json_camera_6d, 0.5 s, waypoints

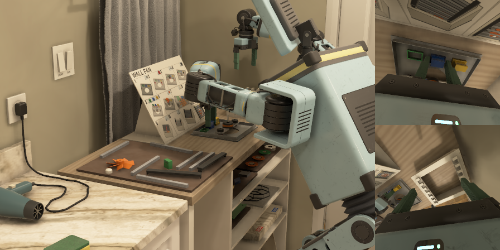R 255 -266 2638, 0 96 28, 69 -20 69, 110. L 94 -11 2427, 1 96 29, 47 -26 85, 38. Base. Camera 706, 0 -96 -28
{"right": {"position": [0.255, -0.266, 2.638], "rotation": [-0.721, -0.198, 0.664, 0.692, -0.203, 0.692], "gripper": 0.110}, "left": {"position": [0.094, -0.011, 2.427], "rotation": [-0.884, -0.129, 0.449, 0.468, -0.257, 0.846], "gripper": 0.038}, "base": [0.000, 0.000, 0.000]}

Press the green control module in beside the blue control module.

{"right": {"position": [0.255, -0.266, 2.638], "rotation": [-0.722, -0.198, 0.663, 0.692, -0.203, 0.693], "gripper": 0.110}, "left": {"position": [0.092, -0.046, 2.410], "rotation": [-0.882, -0.127, 0.454, 0.471, -0.251, 0.846], "gripper": 0.038}, "base": [0.000, 0.000, 0.000]}
